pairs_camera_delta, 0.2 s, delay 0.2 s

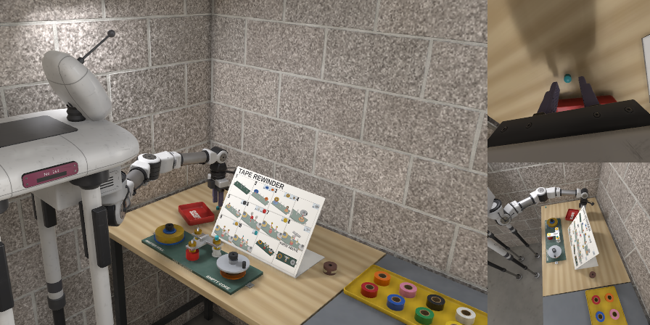R -116 176 2176, -3 93 36, 53 32 -78, 38. Base. Camera 996, 3 -93 -36

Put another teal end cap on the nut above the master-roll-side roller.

position x=+2 y=+1 z=+4 rotation rx=+0.4 ry=+0.3 rz=-0.1
